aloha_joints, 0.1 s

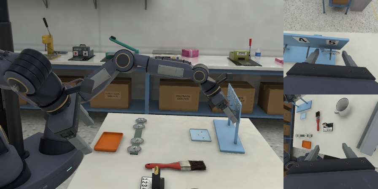R joints 34 12 32 78 9 81 152, 477 -238 267, 19 57 -80, 44 -78 -45, 78. L joints 6 47 -7 45 -19 45 7, 753 397 150, 62 16 -77, 26 -97 0, 78. Torso joints 397. Base. Camera 864 -800 566, -38 88 -28, 92 40 2
[0.112, 0.826, -0.123, 0.782, -0.331, 0.778, 0.122, 0.71, 0.590, 0.214, 0.564, 1.368, 0.163, 1.405, 2.649, 0.71, 0.397, 0.000, 0.000, 0.000]

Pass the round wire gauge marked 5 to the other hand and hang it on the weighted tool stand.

[0.112, 0.825, -0.123, 0.783, -0.331, 0.778, 0.122, 0.71, 0.590, 0.214, 0.564, 1.368, 0.164, 1.405, 2.649, 0.71, 0.397, 0.000, 0.000, 0.000]
